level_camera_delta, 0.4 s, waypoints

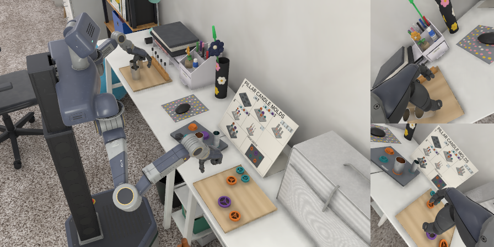R 84 1161 1090, 0 100 1, 70 -1 72, 57, tips 15 10 125, 23 82 125, 7 82 125, -10 40 66, -21 39 59. L -269 1167 1896, 0 100 0, -91 0 -41, 63, tips 15 -8 125, 23 -86 126, 7 -86 125, -10 -40 66, -22 -39 60. Base. Camera 1323, -1 65 76, 100 1 0

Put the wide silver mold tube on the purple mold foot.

R500500500500500500499t500500500i500500500m500500500r500500500l500501500 L440512602501485500501t500500500i500500500m500500500r500500500l500500500 B500500500
